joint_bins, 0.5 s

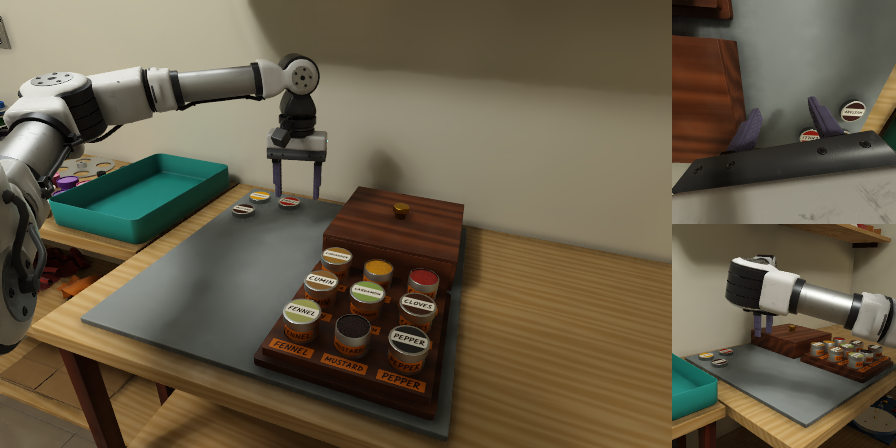R joints -39 100 84 90 80 96 110, 781 -68 973, -1 0 -100, -29 96 0, 65. Torso joints 608. Base. Camera 104 -367 1302, 84 26 -48, 32 -94 5

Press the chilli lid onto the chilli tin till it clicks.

151 119 142 42 141 123 166 150 128 128 128 128
